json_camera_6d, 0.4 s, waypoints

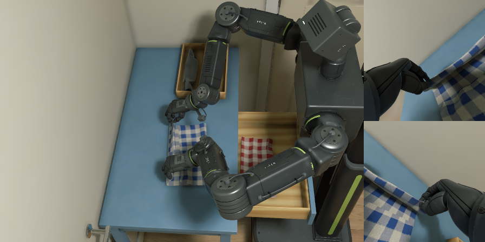R -31 0 1641, -16 58 80, -98 -17 -7, 0, tips 13 37 102, 17 48 105, 3 46 104, -10 43 102, -23 45 92. L -34 178 1507, -16 59 79, 99 12 11, 0, tips 13 -37 103, 18 -48 105, 3 -48 104, -10 -43 102, -24 -44 92. Base. Camera 2154, -8 -60 -79
{"right": {"position": [-0.031, 0.000, 1.641], "rotation": [-0.094, 0.797, -0.597, -0.983, -0.171, -0.073], "gripper": 0.000, "thumb": [0.013, 0.037, 0.102], "index": [0.017, 0.048, 0.105], "middle": [0.003, 0.046, 0.104], "ring": [-0.010, 0.043, 0.102], "little": [-0.023, 0.045, 0.092]}, "left": {"position": [-0.034, 0.178, 1.507], "rotation": [0.031, -0.799, 0.600, 0.986, 0.122, 0.111], "gripper": 0.000, "thumb": [0.013, -0.037, 0.103], "index": [0.018, -0.048, 0.105], "middle": [0.003, -0.048, 0.104], "ring": [-0.010, -0.043, 0.102], "little": [-0.024, -0.044, 0.092]}, "base": [0.000, 0.000, 0.000]}

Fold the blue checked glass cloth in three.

{"right": {"position": [0.002, 0.006, 1.648], "rotation": [-0.113, 0.795, -0.596, -0.978, -0.196, -0.076], "gripper": 0.000, "thumb": [0.014, 0.048, 0.097], "index": [0.017, 0.040, 0.102], "middle": [0.004, 0.044, 0.103], "ring": [-0.010, 0.043, 0.102], "little": [-0.023, 0.045, 0.092]}, "left": {"position": [0.000, 0.184, 1.515], "rotation": [0.031, -0.799, 0.601, 0.983, 0.133, 0.125], "gripper": 0.000, "thumb": [0.014, -0.047, 0.098], "index": [0.017, -0.038, 0.101], "middle": [0.003, -0.046, 0.103], "ring": [-0.010, -0.043, 0.102], "little": [-0.024, -0.044, 0.092]}, "base": [0.000, 0.000, 0.000]}
